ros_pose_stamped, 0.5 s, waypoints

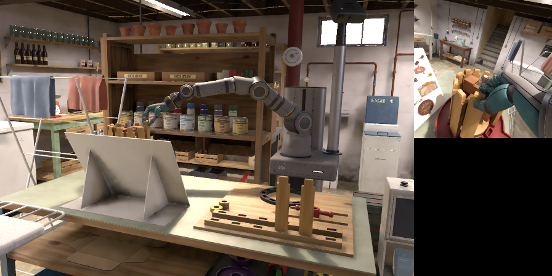R 438 -579 266, 52 -16 -84, -1 -98 18, 8, tips 13 30 104, 20 49 105, 5 51 105. Base. Camera 1737 216 461, -92 -37 -17, -37 93 1
pose: {position: {x: 0.4380, y: -0.5791, z: 0.2661}, orientation: {x: 0.958, y: 0.020, z: 0.272, w: 0.088}}
gripper: {position: 0.0079}
thumb: {thumb_x: 0.0126, thumb_y: 0.0295, thumb_z: 0.1044}
index: {index_x: 0.0203, index_y: 0.0495, index_z: 0.1054}
middle: {middle_x: 0.0047, middle_y: 0.0505, middle_z: 0.1046}
base: {forward: 0.0000, left: 0.0000, turn_left: 0.000}

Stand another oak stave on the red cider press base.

pose: {position: {x: 0.4381, y: -0.5788, z: 0.2583}, orientation: {x: 0.958, y: 0.020, z: 0.272, w: 0.088}}
gripper: {position: 0.0000}
thumb: {thumb_x: 0.0136, thumb_y: 0.0435, thumb_z: 0.1004}
index: {index_x: 0.0185, index_y: 0.0416, index_z: 0.1024}
middle: {middle_x: 0.0046, middle_y: 0.0462, middle_z: 0.1030}
base: {forward: 0.0000, left: 0.0001, turn_left: 0.000}
